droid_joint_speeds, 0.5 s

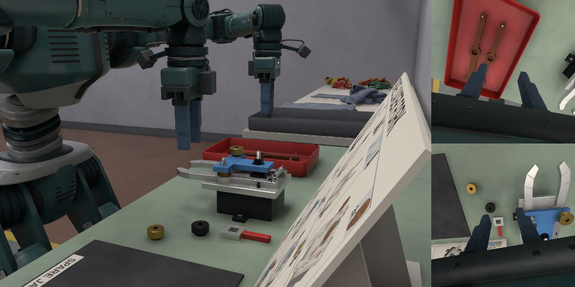R joints 94 34 -91 107 -87 90 66, 427 -105 146, 0 0 -100, -12 99 0, 41. L joints 95 52 -92 103 -86 91 -122, 460 242 152, 0 0 -100, 14 -99 0, 51. Torso joints 424. Base. Camera 727 -672 294, -40 89 -24, 91 40 -2

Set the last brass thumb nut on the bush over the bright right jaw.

[-0.23, 0.47, -0.20, 0.27, -0.30, -0.26, -2.10, 0.62, 0.00, 0.00, 0.00, 0.00, 0.00, 0.00, 0.00, 0.53, 0.001, 0.000, 0.000, 0.000]
